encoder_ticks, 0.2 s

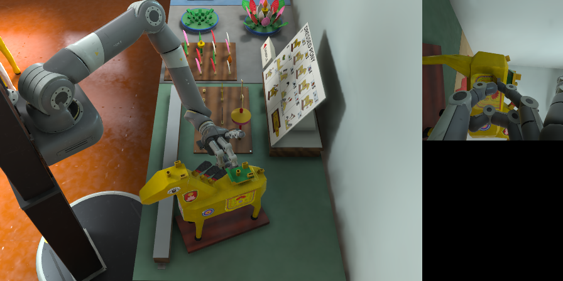R joints -18 80 -29 103 -91 78 147, 462 -355 189, -15 -99 7, 5 6 100, 0, tips 0 -3 169, 30 126 156, 0 16 179, -30 -25 119. Torso joints 825. Base. Camera -23 -949 1266, 35 52 -78, 82 -57 -1
1849,2958,1715,3220,1017,2940,3716,0,0,-3,169,30,126,156,0,16,179,-30,-25,119,825,0,0,2048

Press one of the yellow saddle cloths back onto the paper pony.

1849,2958,1715,3219,1017,2940,3716,0,0,-5,170,30,126,156,0,13,178,-30,-24,122,825,0,0,2048
